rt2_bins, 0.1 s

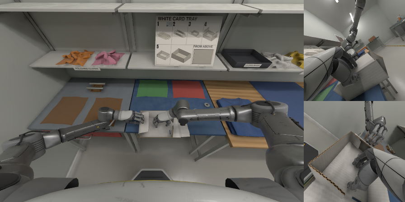R 470 -72 19, 0 1 -100, 0 100 1, 59, tips 13 14 134, 25 91 136, 6 89 136, -11 89 132. L 466 88 71, 1 -64 -77, 1 77 -64, 24, tips 17 -37 131, 24 -77 135, 7 -78 134, -11 -81 131. Base. Head 0 50. Camera 129 1 709, 64 0 -77, 0 -100 0

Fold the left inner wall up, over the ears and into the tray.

0 128 128 128 128 128 128 112 128 128 128 128 128 128 128 128 128 128 128 128 128 128 128 128 128 128 146 128 130 127 128 127 128 128 128 128 128 128 128 128 128 128 128 128
